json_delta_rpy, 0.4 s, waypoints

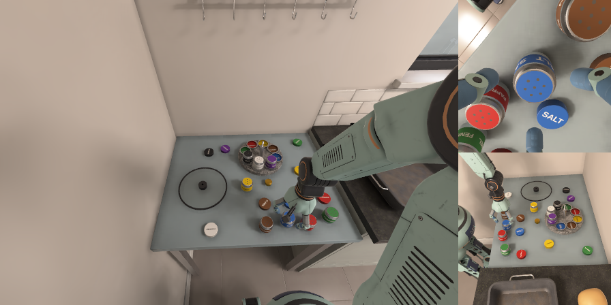R 304 -24 84, 0 0 -100, 96 26 0, 74, tips 0 -45 147, 39 22 147, -39 22 146. Base. Camera 49 207 692, 68 -2 -74, -3 -100 0

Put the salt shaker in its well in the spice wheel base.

{"arm": {"position": {"x": -0.3, "y": 0.7, "z": -38.2}, "grip": 0.30, "thumb": {"thumb_x": 0.0, "thumb_y": 15.9, "thumb_z": 0.1}, "index": {"index_x": -12.9, "index_y": -7.4, "index_z": 0.1}, "middle": {"middle_x": 12.4, "middle_y": -7.4, "middle_z": 0.1}}, "base": {"forward": -0.1, "left": 0.0, "turn_left": 0.0}}
